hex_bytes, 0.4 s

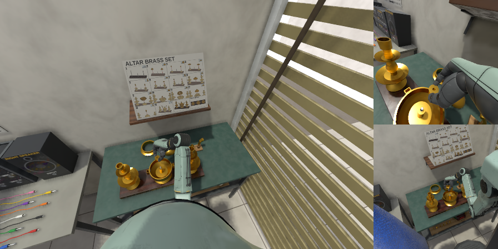R -182 738 425, -28 93 -24, -65 -1 76, 13, tips 19 34 149, 21 77 150, 8 54 76, -14 51 67. Base. Head -12 46. Camera 936, 0 72 69, 100 0 0

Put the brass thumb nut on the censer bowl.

86A61B8C6856807734FFF800800800800800800800800800800800800800800800800800
